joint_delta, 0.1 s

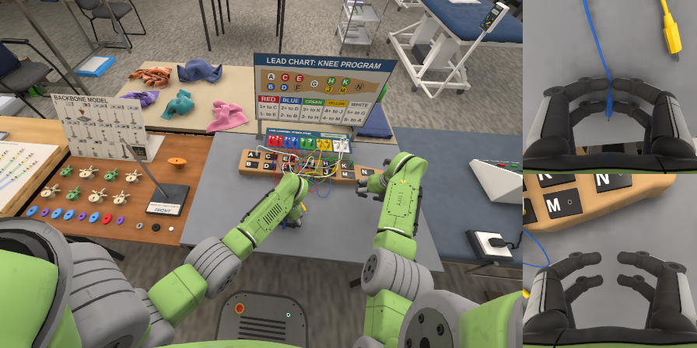R joints 21 -15 80 31 153 96 -130, 550 -363 844, 26 -5 -97, -18 -98 0, 19, tips 19 -18 130, 18 17 131, -18 18 131, -18 -18 131. L joints -35 -9 62 34 147 106 -98, 439 -51 757, 0 -1 -100, -16 -99 1, 1, tips 19 9 130, 18 -8 130, -18 -13 130, -18 12 130. Torso joints 709. Base. Camera 104 6 1545, 57 7 -82, 11 -99 0

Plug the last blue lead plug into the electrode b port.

R500501500500500500500501i500500500m500499500r500500499 L500499497500501497501499t500497500i500504501m500500500r500501500 B500500500
